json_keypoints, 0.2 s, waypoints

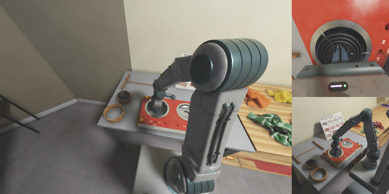R 419 153 50, 0 1 -100, -100 -1 0, 5. Base. Camera 1 163 633, 65 11 -75, 17 -99 0
{"arm": {"points": [418.6, 152.5, 170.1, 431.7, 153.4, 50.1, 406.2, 153.2, 50.0]}, "base": [0.0, 0.0, 0.000]}

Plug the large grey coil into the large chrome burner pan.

{"arm": {"points": [418.7, 152.6, 171.0, 436.7, 153.5, 51.0, 401.3, 153.2, 50.9]}}
